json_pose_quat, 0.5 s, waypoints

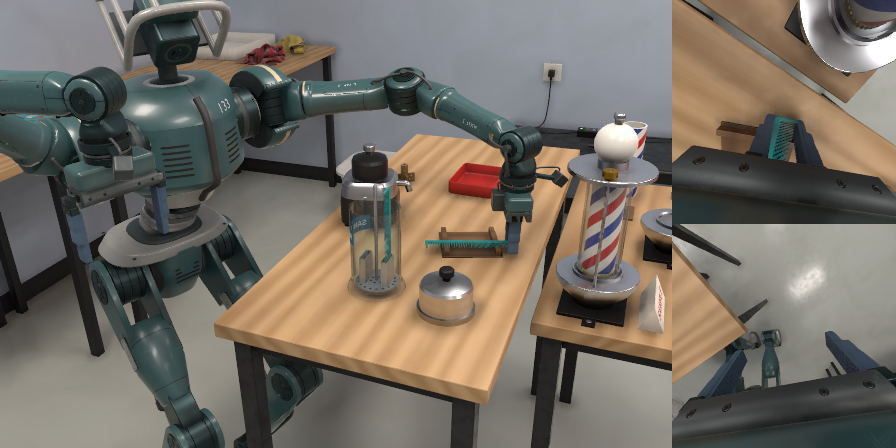R 390 -310 230, 0 0 -100, 0 -100 0, 110. L 596 386 20, -1 -1 -100, 65 -76 0, 28. Base. Camera 1222 -668 644, -66 61 -43, 69 72 -4
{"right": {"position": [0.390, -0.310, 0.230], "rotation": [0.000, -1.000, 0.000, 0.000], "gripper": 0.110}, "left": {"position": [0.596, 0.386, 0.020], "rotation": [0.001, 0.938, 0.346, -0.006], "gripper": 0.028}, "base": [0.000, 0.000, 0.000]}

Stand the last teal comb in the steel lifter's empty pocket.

{"left": {"position": [0.592, 0.378, 0.067], "rotation": [-0.004, 0.940, 0.342, 0.016], "gripper": 0.000}}
